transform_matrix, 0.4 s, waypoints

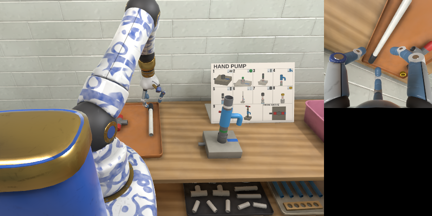R 602 -122 879, 11 -5 -99, 4 100 -5, 64, tips 0 -40 147, 35 20 146, -35 20 146. Base. Camera -340 -145 1442, 84 -3 -54, -4 -100 -1
matrix: -0.993 0.041 0.114 0.602 0.035 0.998 -0.055 -0.122 -0.116 -0.050 -0.992 0.879; gripper: 0.064; thumb: 0.000 -0.040 0.147; index: 0.035 0.020 0.146; middle: -0.035 0.020 0.146
base: 0.000 0.000 0.000

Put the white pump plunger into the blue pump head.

matrix: -1.000 -0.019 0.022 0.613 -0.019 1.000 0.000 -0.109 -0.022 0.000 -1.000 0.847; gripper: 0.065
